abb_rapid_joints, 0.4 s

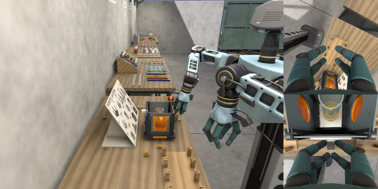R joints 102 63 -116 138 -112 73 -11, 376 -191 145, 24 0 -97, 0 -100 0, 19, tips 18 -17 131, 19 18 131, -19 8 130, -19 -9 130. L joints 104 85 -83 135 106 -104 -106, 325 293 296, 0 0 -100, 93 37 0, 22, tips 19 19 131, 19 -19 131, -19 -19 131, -19 19 131. Torso joints 737. Base. Camera 569 807 676, 2 -92 -39, -100 -3 0
T_ROB_R: MoveAbsJ [102.1,62.5,-116.2,138.0,-112.3,72.6,-10.9], vmax, fine, tool0;
T_ROB_R: g_MoveTo 19.0;
T_ROB_R: Set_thumb [18.3,-16.9,130.7];
T_ROB_R: Set_index [18.6,18.3,131.0];
T_ROB_R: Set_middle [-18.6,8.4,130.4];
T_ROB_R: Set_ring [-18.6,-8.9,130.4];
T_ROB_L: MoveAbsJ [104.1,84.6,-82.8,134.6,106.2,-104.1,-106.0], vmax, fine, tool0;
T_ROB_L: g_MoveTo 21.6;
T_ROB_L: Set_thumb [18.5,18.6,131.4];
T_ROB_L: Set_index [18.6,-19.2,130.8];
T_ROB_L: Set_middle [-18.6,-19.3,131.1];
T_ROB_L: Set_ring [-18.6,19.1,130.9];
Set_torso [737.1];
Set_base [0.0,0.0,0.0];

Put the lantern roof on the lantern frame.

T_ROB_R: MoveAbsJ [102.8,62.8,-115.5,138.4,-111.2,73.2,-11.2], vmax, fine, tool0;
T_ROB_R: g_MoveTo 36.0;
T_ROB_R: Set_thumb [18.3,-25.8,130.8];
T_ROB_R: Set_index [18.6,25.8,131.1];
T_ROB_R: Set_middle [-18.6,25.9,130.9];
T_ROB_R: Set_ring [-18.6,-25.1,131.4];
T_ROB_L: g_MoveTo 22.0;
T_ROB_L: Set_thumb [18.5,18.5,131.4];
T_ROB_L: Set_index [18.6,-19.2,130.9];
T_ROB_L: Set_middle [-18.6,-19.6,131.1];
T_ROB_L: Set_ring [-18.6,19.8,130.9];
Set_base [0.1,-0.2,0.0];
